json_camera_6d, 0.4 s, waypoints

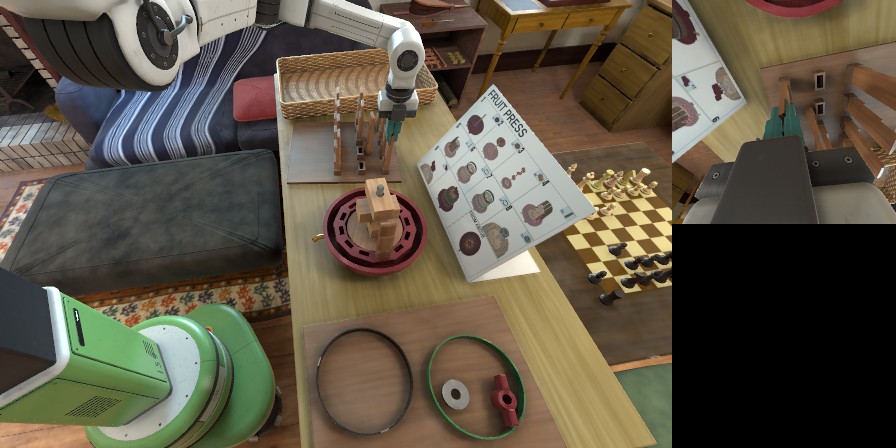R 157 -250 850, 1 57 82, -100 1 1, 8. Base. Camera 705, -1 -57 -82
{"arm": {"position": [0.157, -0.250, 0.850], "rotation": [0.008, 0.820, -0.572, -1.000, 0.015, 0.007], "gripper": 0.008}, "base": [0.000, 0.000, 0.000]}

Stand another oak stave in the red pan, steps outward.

{"arm": {"position": [0.157, -0.273, 0.812], "rotation": [0.035, 0.820, -0.572, -0.999, 0.038, -0.006], "gripper": 0.000}, "base": [0.000, 0.000, 0.000]}
